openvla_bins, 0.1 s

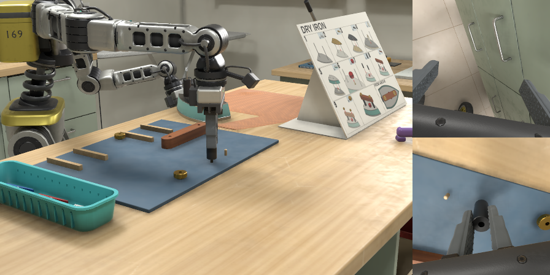R 12 6 1208, 1 95 30, -10 30 -95, 20. L -68 -50 2065, 35 94 2, 31 -9 -94, 110. Base. Camera 1316, -2 -96 -29

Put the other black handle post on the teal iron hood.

128 112 126 128 126 127 17 128 128 128 128 128 128 255 128 128 128
